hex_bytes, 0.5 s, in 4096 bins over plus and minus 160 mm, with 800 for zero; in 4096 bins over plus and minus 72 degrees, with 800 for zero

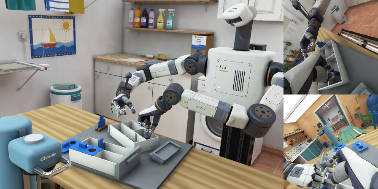R -43 394 1127, 58 30 -76, -78 -6 -62, 19, tips 15 23 124, 15 71 126, 6 44 74, -10 41 66, -21 40 59. L 46 468 1075, -13 99 -11, 70 1 -72, 0, tips 15 -40 125, 17 -52 126, 6 -43 74, -10 -40 66, -22 -39 59. Base. Camera 541, 1 27 96, 100 -4 0

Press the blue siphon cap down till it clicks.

800800800800800800CD98008008008008008008008008008008008008008008008188048BA800800800FEB80B7A97E881685A7DD8058017B28007FD7CB8087F27C8800800800
